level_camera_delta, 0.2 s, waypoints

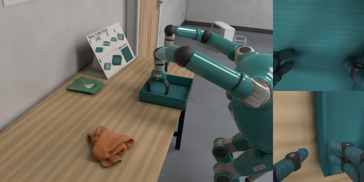R 204 654 1483, -6 97 -22, -32 -23 -92, 32, tips 0 -25 145, 12 24 147, -12 24 147. L 148 729 1315, 1 100 0, -95 1 31, 81, tips 0 49 145, 12 -49 146, -12 -50 147. Base. Camera 1548, 2 48 87, 100 -3 0

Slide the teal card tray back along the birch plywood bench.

R500500500500500500501t500500500i500501501m500500500 L498505500500500501482t500499501i500508501m500510500 B509500500
